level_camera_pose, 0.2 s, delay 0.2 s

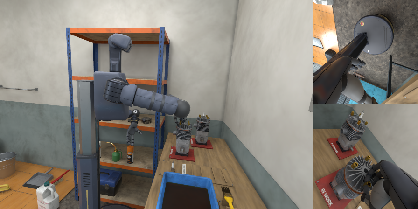R 195 348 1110, 0 100 0, 96 0 26, 2, tips 14 35 107, 19 58 109, 6 45 62, -10 43 56, -22 42 51. L -133 483 1114, 42 40 -81, 60 -80 -9, 96, tips 15 12 123, 21 -106 124, 4 -106 125, -13 -107 122, -28 -104 102. Base. Camera 602, 1 18 98, 100 -5 0
R549587528500600500596500526002t500500500i500500500m500500500r500500500l500500500 L467621528542540419560420491096t500500500i500500500m500500500r500500500l500500500 B500500500

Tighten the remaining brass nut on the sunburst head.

R549587527500600500596500526006t500496500i500503500
